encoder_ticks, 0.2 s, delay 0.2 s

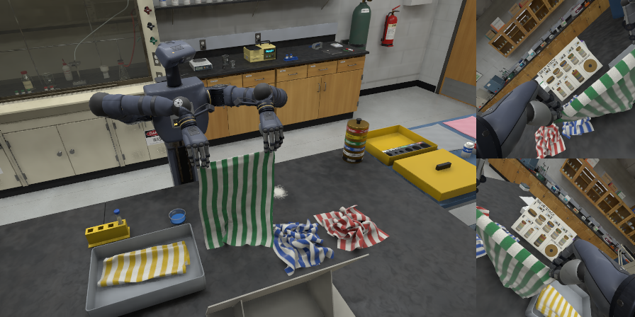R joints 121 23 -107 87 -107 63 -112, 662 -56 328, 24 2 -97, 97 5 24, 0, tips 13 38 125, 19 52 126, 4 52 126, -13 47 122, -27 49 109. L joints 95 40 -69 84 67 -70 29, 684 179 331, 23 -6 -97, -94 26 -24, 0, tips 13 -40 125, 22 -48 125, 4 -50 125, -13 -47 122, -28 -49 109. Torso joints 726. Base. Camera 1548 -286 899, -79 32 -52, 40 91 -5
3428,2308,827,3033,828,2762,779,0,13,38,125,19,52,126,4,52,126,-13,47,122,-27,49,109,3130,2499,1261,3007,2813,1257,2381,0,13,-40,125,22,-48,125,4,-50,125,-13,-47,122,-28,-49,109,726,0,0,2048

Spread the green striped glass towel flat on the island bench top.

3456,2290,856,2958,865,2776,705,0,17,65,115,19,38,120,5,43,122,-13,47,122,-28,49,109,3188,2464,1269,2931,2836,1249,2340,0,17,-65,115,19,-36,119,5,-44,122,-13,-47,122,-28,-49,109,726,0,0,2048
